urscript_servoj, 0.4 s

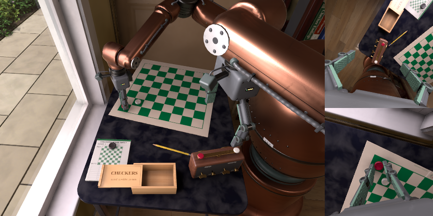R joints 125 69 -116 93 114 -68 30, 731 -336 32, 0 0 -100, 15 -99 0, 29. L joints 142 63 -87 97 -53 99 -115, 505 82 310, 0 0 -100, 0 -100 0, 138. Torso joints 142. Camera 752 375 729, -19 -66 -73, -96 27 1
servoj([2.1848, 1.2037, -2.0285, 1.6212, 1.9980, -1.1885, 0.5197]) # right
rq_move(202) # right
servoj([2.4716, 1.0971, -1.5267, 1.6933, -0.9191, 1.7207, -2.0015]) # left
rq_move(0) # left
set_torso([0.142])

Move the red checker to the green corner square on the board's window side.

servoj([2.1721, 1.2039, -2.0282, 1.6252, 1.9873, -1.1725, 0.5232]) # right
rq_move(174) # right
